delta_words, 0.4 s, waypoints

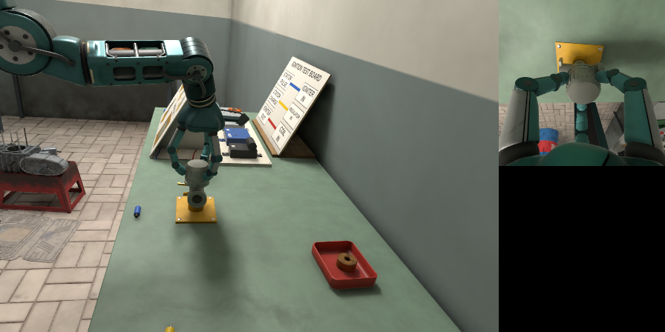R -83 329 696, -3 99 -10, -27 -11 -96, 47, tips 0 -31 151, 29 17 152, -27 15 151. Base. Camera 1234, 4 41 91, 99 -10 0

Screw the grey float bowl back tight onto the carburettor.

R right 3 up 11 near 1 tipaway 0 open 4t500497500i502501501m498502501 B500500500
